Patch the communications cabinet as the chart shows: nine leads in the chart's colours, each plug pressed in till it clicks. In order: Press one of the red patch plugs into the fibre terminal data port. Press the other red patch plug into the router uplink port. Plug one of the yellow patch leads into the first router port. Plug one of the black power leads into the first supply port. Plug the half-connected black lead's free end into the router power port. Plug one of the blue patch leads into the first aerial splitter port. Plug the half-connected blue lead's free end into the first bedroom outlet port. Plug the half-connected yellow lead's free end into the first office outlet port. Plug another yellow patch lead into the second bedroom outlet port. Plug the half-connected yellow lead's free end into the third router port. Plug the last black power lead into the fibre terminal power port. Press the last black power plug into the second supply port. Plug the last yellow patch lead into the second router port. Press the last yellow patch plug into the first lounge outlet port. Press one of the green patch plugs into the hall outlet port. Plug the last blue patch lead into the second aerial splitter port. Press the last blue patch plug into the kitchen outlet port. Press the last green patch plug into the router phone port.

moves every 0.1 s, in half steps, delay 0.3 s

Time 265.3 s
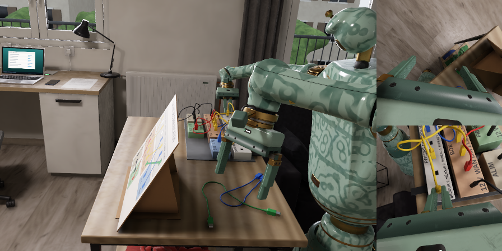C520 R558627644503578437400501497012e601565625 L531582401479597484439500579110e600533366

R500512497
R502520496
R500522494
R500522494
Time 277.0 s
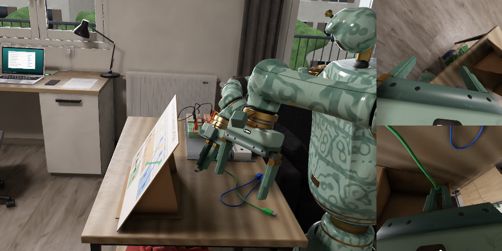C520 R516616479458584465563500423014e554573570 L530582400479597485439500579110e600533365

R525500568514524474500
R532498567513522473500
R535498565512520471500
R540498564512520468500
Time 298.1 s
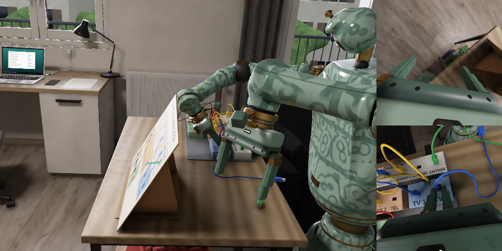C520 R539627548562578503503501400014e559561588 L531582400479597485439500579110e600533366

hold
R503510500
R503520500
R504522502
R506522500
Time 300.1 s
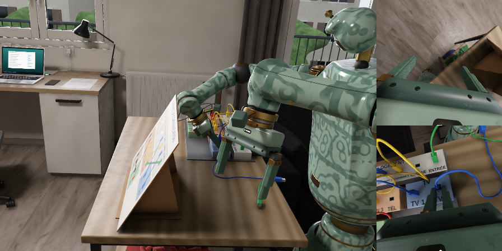C520 R538629548562578503503501400024e559562588 L531582401479597484439500579110e600533366

R494482500
R484466500
R479452500
R477440499
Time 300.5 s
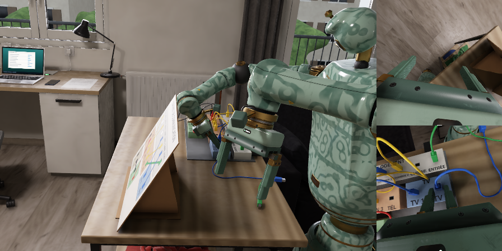C520 R538628548562578503503501400024e559561588 L530582401479597484439500579110e600533366

R483428499
R490422501
R494428500
R496434498
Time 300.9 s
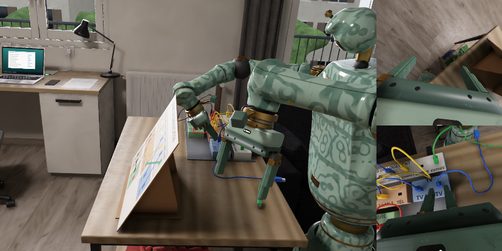C520 R533616548562578503503501400024e558553585 L530582401479597484439500579110e600533366

R497442500
R498454501
R500472500
hold
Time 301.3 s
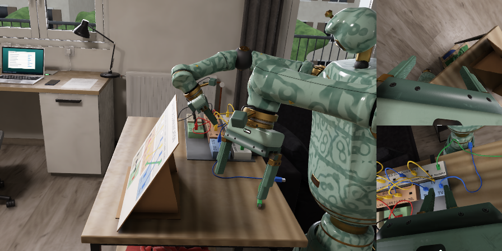C520 R532601548562579503503501400024e559544584 L530582401479597484439500579110e600533366

hold
hold
B496500500
B483500500
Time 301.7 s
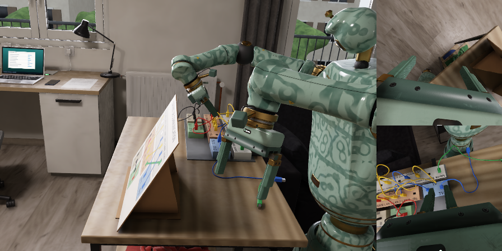C520 R531596548562578503503501400024e559542583 L530582401479597484439500579110e600533366

B468500500
B460500500
B459500500
B467500500
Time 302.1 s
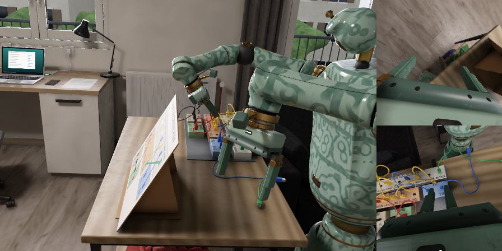C520 R535597548563578503503501400024e566542584 L534583401480597485439500579110e607533366

B481500500
hold
hold
hold
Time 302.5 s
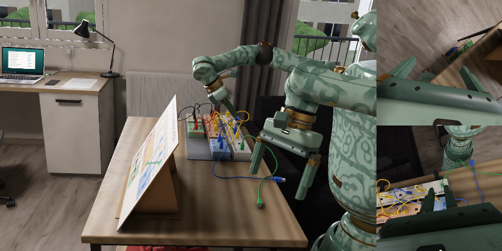C520 R553596549562579503503501400024e580542584 L552582402479597484439500579110e621533366

hold
hold
hold
R504502489498486507505
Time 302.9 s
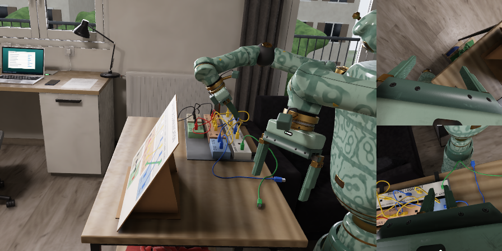C520 R553596549562578503503501400024e580542584 L552583402480597484439500579110e621533367

R508502479499474514509
R510500478499470517500
R510502478496468517504
R507504478495468515500
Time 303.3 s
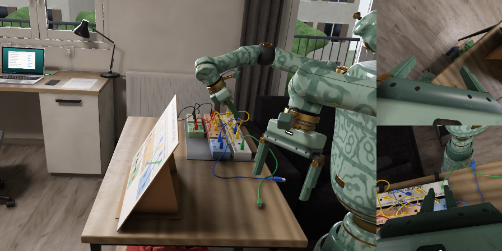C520 R553597547559581507510501401033e580541584 L552583402480597484439500579110e621533367

R506502479495468515503
R507500478492468515500
R507502478492468515504
R507502478492468515500
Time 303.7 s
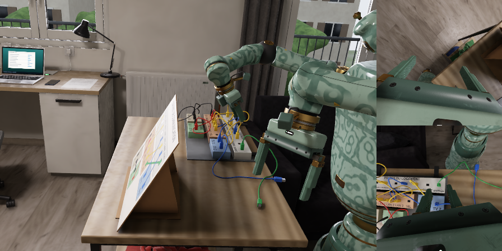C520 R555597542546587518534501406040e580539584 L552582402480597484439500579110e621533367

R506502476491468514504
R507502475489470512500
R507502475489470512504
R507502475489468512500
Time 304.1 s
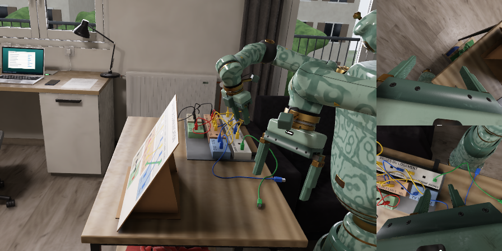C520 R556598537530593522557501418048e581538584 L552582402480597484439500579110e621533367

R507502475488468511504
R509502474487468509500
R509502474485468510500
R509502474484468509500
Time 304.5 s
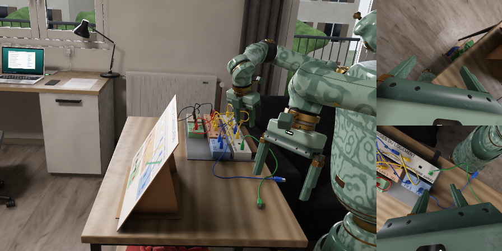C520 R557599531517596520575501434056e581539585 L552582402480597484439500579110e621533367

R510502475485470508500
R512504474485470508500
R512504474484468506500
R510502472483468505500
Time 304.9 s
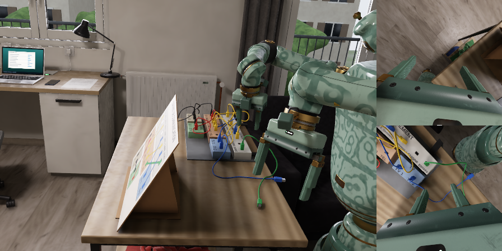C520 R559599525506599512589500455056e582540587 L552582402479597485439500579110e621533367

R512504474484468503500
R513504473484468503500
R513504473483468502500
R514504474483470499500
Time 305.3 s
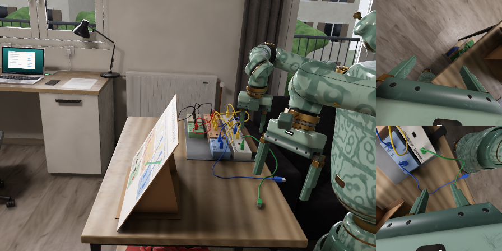C520 R561600519500600501597500477056e582543588 L552582402479597485439500579110e621533367

R516504476483470499500
R517506474483468499500
R517506474483468499500
R519508476483470496500
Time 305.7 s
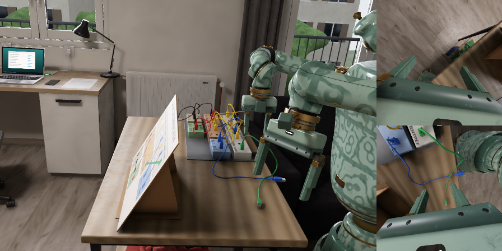C520 R564601513501599489600500502056e582547590 L552582402479597485439500579110e621533367

R518508479483468496500
R520510480483468496500
R521510482483470493500
R522512483485468492500
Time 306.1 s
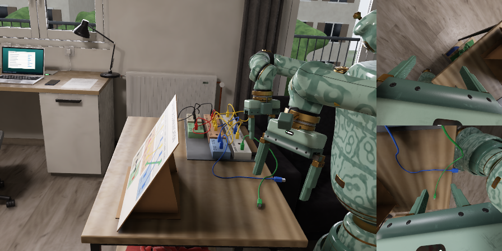C520 R568603507507597477596499527056e582552591 L552582402479597485439500579110e621533367

R522514486485468492500
R523514490485468492500
R524516495486470491500
R523518499488470489500
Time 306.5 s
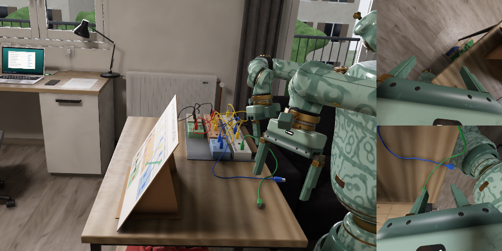C520 R573606503518593469587499550056e581557591 L552582402479597485439500579110e621533367

R521518500488468489500
R521520500487468488500
R520520501488468486500
R520520504491468487500
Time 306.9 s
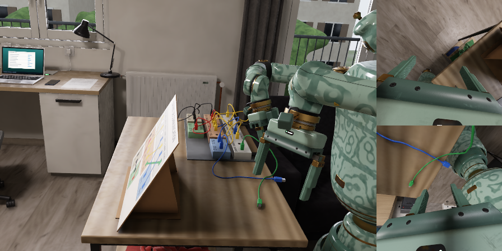C520 R578610502533588466572499569056e581562590 L552582402479597484439500579110e621533367

R518520503491468487500
R518520503491468487500
R517520504492468485500
R515522505494468487500
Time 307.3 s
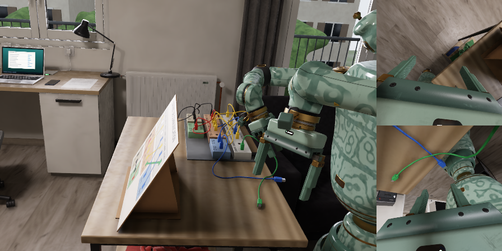C520 R582615503550581469553500585056e580566587 L552582402479597484439500579110e621533367

R514522504495468486500
R511524504497468484500
R510526505497470484500
R507530505497474487500
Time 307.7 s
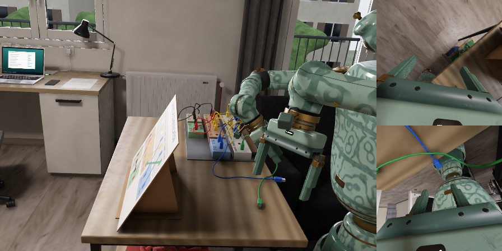C520 R585620504565573479530500595056e577569580 L552582402479597484439500579110e621533367

R505532503499482493500
R504520502500490497500
hold
hold
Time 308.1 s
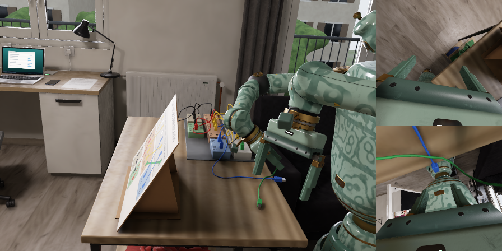C520 R587626505576565493509500600056e575571572 L552582402479597484439500579110e621533367

R501514502500500500466
R501528502500498500500
R501534502
R501534502
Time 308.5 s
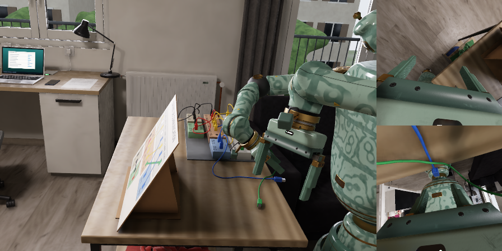C520 R587628505576564495507500600056e575572571 L552582402479597484439500579110e621533367

R500530500
R502522499
R502512499
hold
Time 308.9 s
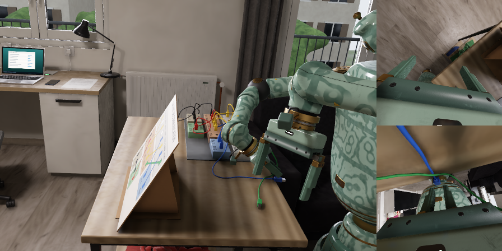C520 R587636505577564496506500600022e575576569 L552582402479597484439500579110e621533367

hold
R501498502500500500478
hold
hold
hold
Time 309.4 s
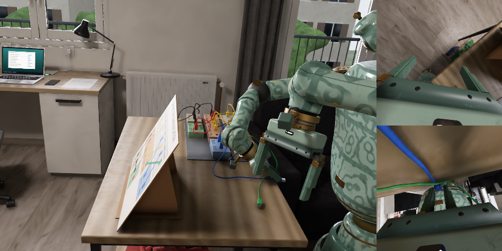C520 R587638505577564496506500600022e575577568 L552582402479597484439500579110e621533367

hold
hold
R499480498501506504500
R496460498499514508500
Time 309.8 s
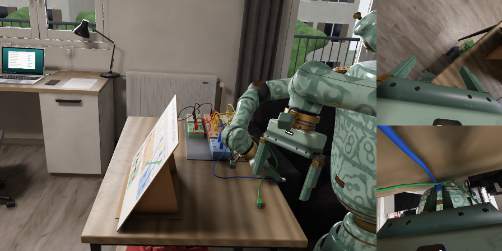C520 R587638505577564496506500600014e575577568 L552582402479597485439500579110e621533367

R496456498501524513500
R497462497503530513500
R497464497505532514500
R497466497505532514500
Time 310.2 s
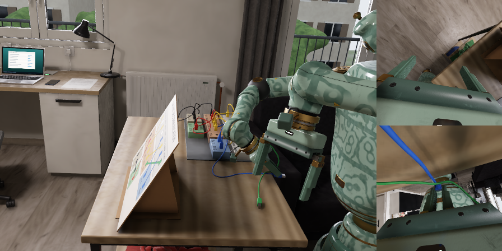C520 R587631505572569488516500599014e576574575 L552582402479597485439500579110e621533367

R497468497505532514500
R495466497506532516500
R496466498508532515500
R496466498509532513500
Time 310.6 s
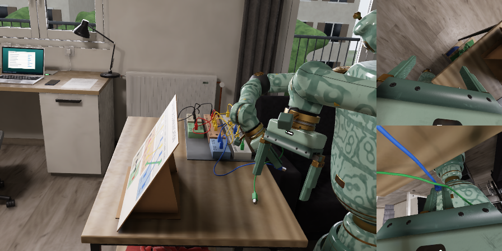C520 R586624504558577475540500592014e580571585 L552582402480597485439500579110e621533367

R494466500511532512500
R491466502511532512500
R488468508511532512500
R486470512512532511500
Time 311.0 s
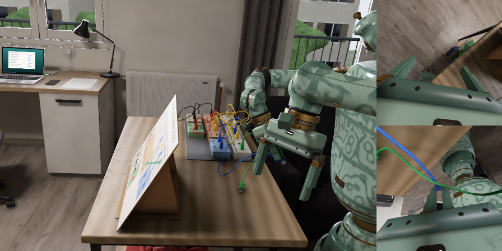C520 R584616503542585468562499579014e582566591 L552582402480597485439500579110e621533367

R482474516512532511500
R477478520514530509500
R476484524515532508500
R474488525515532508500
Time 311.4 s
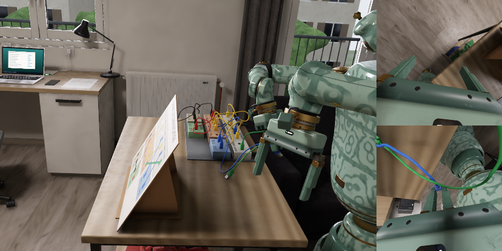C520 R581610506526591467579500561014e584561595 L552582402479597485439500579110e621533367

R473492527515532508500
R473496529517532507500
R473498529517532507500
R474498531518532505500
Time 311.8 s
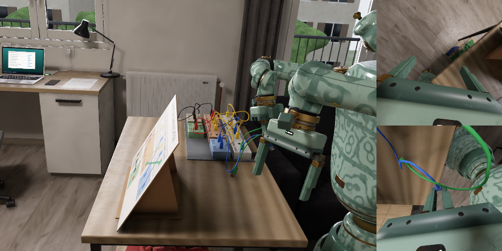C520 R575607511512595472592500540014e585556597 L552582402479597484439500579110e621533367

R477498531517530504500
R478498533517530504500
R479498534517532501500
R482498534518534500500
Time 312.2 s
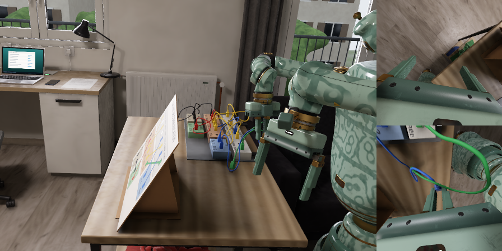C520 R569607518503598483599500516014e586553598 L552582402479597484439500579110e621533367

R483496536518532500500
R486496536517532498500
R488496537516532497500
R489498536517530495500
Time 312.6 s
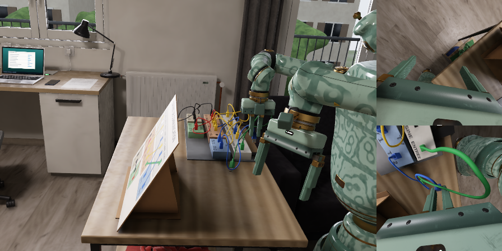C520 R564606526500600495600500491014e586549598 L552582402479597484439500579110e621533367

R489498536517530495500
R492496536517532495500
R493496538516532494500
R493496538515532492500
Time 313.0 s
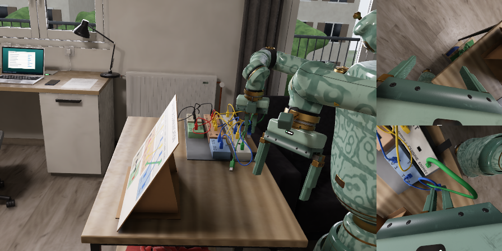C520 R561606534503600507594499467014e587547597 L552582402479597484439500579110e621533367

R496496538516532491500
R496496538515532490500
R496494535513532491500
R498496537514532488500
